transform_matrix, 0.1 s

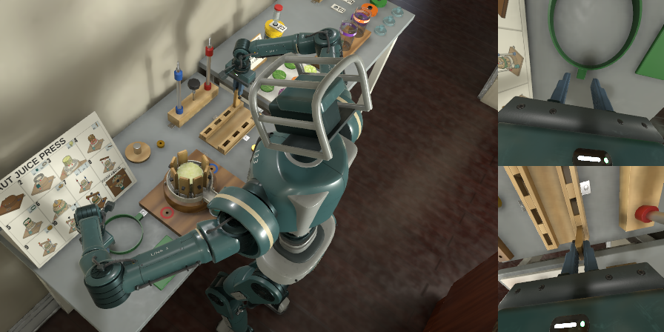R 481 -384 111, 0 -1 -100, 100 0 0, 11. L 428 384 49, 1 0 -100, -100 0 -1, 39. Base. Camera -175 659 1395, 26 -50 -82, -80 -59 11
right matrix: -0.003 1.000 -0.001 0.481 1.000 0.003 -0.015 -0.384 -0.015 -0.001 -1.000 0.111; gripper: 0.011
left matrix: -0.004 -1.000 0.013 0.428 -1.000 0.004 0.000 0.384 0.000 -0.013 -1.000 0.049; gripper: 0.039
base: 0.000 0.000 0.000

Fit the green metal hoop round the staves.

right matrix: -0.003 1.000 -0.001 0.481 1.000 0.003 -0.014 -0.382 -0.014 -0.001 -1.000 0.147; gripper: 0.007
left matrix: -0.004 -1.000 0.013 0.427 -1.000 0.004 0.000 0.384 0.000 -0.013 -1.000 0.049
